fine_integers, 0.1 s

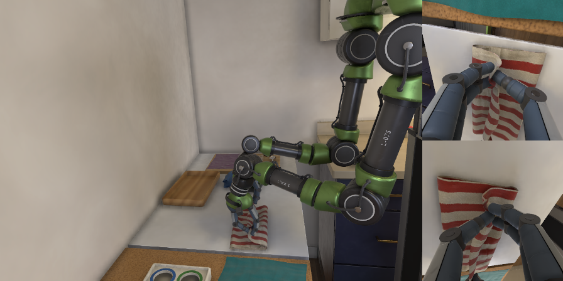R 464 -174 61, -28 1 -96, -90 -36 26, 0, tips 0 -6 145, 12 3 146, -12 6 147. L 457 34 57, -28 1 -96, 96 3 -28, 0, tips 0 7 145, 12 -6 147, -12 -4 147. Base. Camera 355 928 644, 22 -94 -27, -97 -21 -9
46417,-17383,6110,24485,-16791,-3539,0,0,-633,14462,1151,250,14640,-1151,557,14656,45673,3362,5674,-20333,-20965,2842,0,0,734,14455,1152,-576,14705,-1152,-388,14669,0,0,0

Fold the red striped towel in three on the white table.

47338,-17412,4747,24376,-16564,-3852,0,0,2275,12550,1152,-2086,13230,-1152,-1834,13309,46558,3430,4519,-20176,-20799,3124,0,0,-2177,12607,1151,1974,13264,-1152,2005,13276,-11,-3,1
